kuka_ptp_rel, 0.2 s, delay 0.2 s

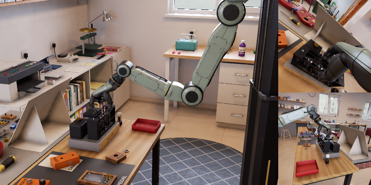R joints 10 15 98 -4 -76 4, 666 -95 160, 0 -1 -100, 97 -26 0, 51, tips 19 21 148, 30 90 150, 8 90 150, -13 52 68. Torso joints 759. Base. Camera 383 1571 839, 5 -94 -32, -100 -6 0

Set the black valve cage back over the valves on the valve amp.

PTP_REL {A1 0.12, A2 -0.20, A3 -0.02, A4 0.18, A5 0.62, A6 -0.06}
GRIP(36.1)
